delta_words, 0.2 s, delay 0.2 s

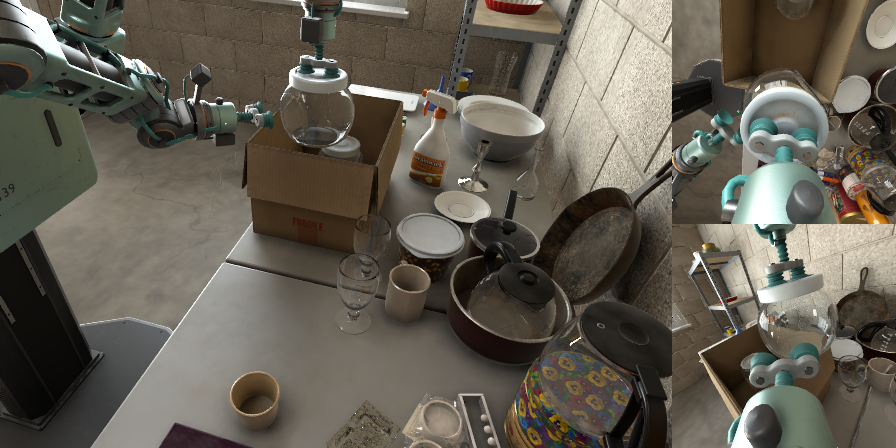R -113 336 763, 86 10 50, 50 -2 -87, 40. L -17 259 786, -1 100 -1, 94 0 -34, 0. Camera 1411, 3 61 80, 100 -6 0

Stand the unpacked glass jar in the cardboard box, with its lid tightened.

R right 34 up 2 away 24 tipaway 4 ccw 1 tipright 4 L right 17 down 1 away 45 cw 5
